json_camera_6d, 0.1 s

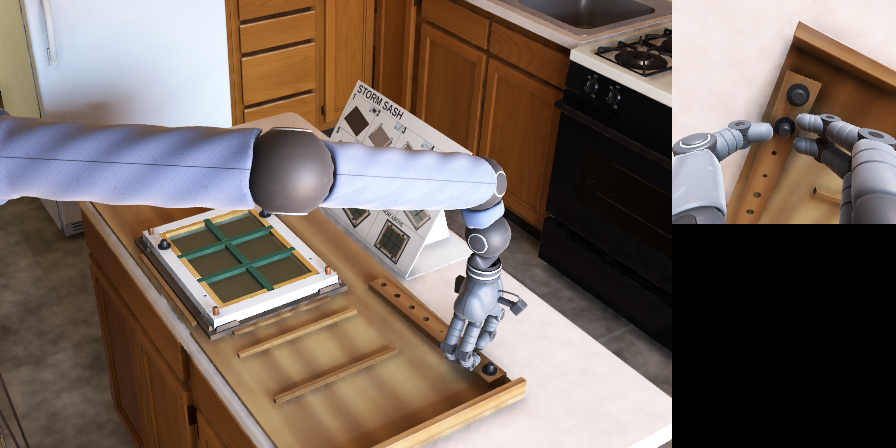R 253 238 1684, -1 84 54, -62 42 -66, 25, tips 0 -25 159, 15 23 160, -15 22 160. Base. Camera 1150, 1 -84 -54
{"arm": {"position": [0.253, 0.238, 1.684], "rotation": [0.784, 0.344, -0.517, -0.621, 0.420, -0.662], "gripper": 0.025, "thumb": [0.000, -0.025, 0.159], "index": [0.015, 0.023, 0.160], "middle": [-0.015, 0.022, 0.160]}, "base": [0.000, 0.000, 0.000]}

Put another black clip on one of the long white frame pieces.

{"arm": {"position": [0.253, 0.244, 1.688], "rotation": [0.784, 0.343, -0.517, -0.620, 0.421, -0.662], "gripper": 0.025, "thumb": [0.000, -0.025, 0.159], "index": [0.015, 0.023, 0.160], "middle": [-0.015, 0.022, 0.160]}, "base": [0.000, 0.000, 0.000]}
